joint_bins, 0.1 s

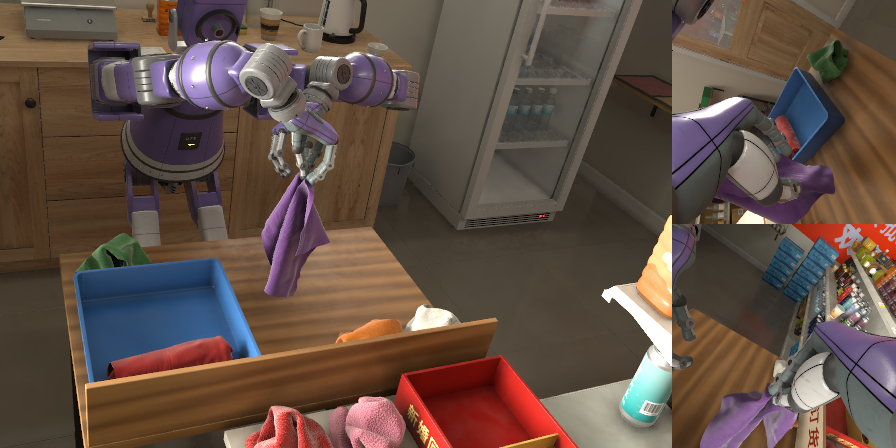R joints 145 -3 -85 28 126 -87 -47, 600 82 337, 0 1 -100, 9 100 0, 0, tips 14 39 125, 23 46 124, 4 48 126, -13 47 122. L joints 135 63 -75 129 95 -62 -25, 459 114 263, 53 4 -85, -8 100 0, 30, tips 15 -24 124, 21 -69 126, 4 -70 125, -13 -70 122. Torso joints 340. Base. Camera 1634 -404 927, -75 41 -52, 39 91 16

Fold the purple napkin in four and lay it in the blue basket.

128 128 128 128 128 128 128 0 128 128 128 128 128 128 128 128 128 128 128 128 128 128 128 128 128 128 128 80 128 128 128 128 128 128 128 128 128 128 128 128 128 128 128 128
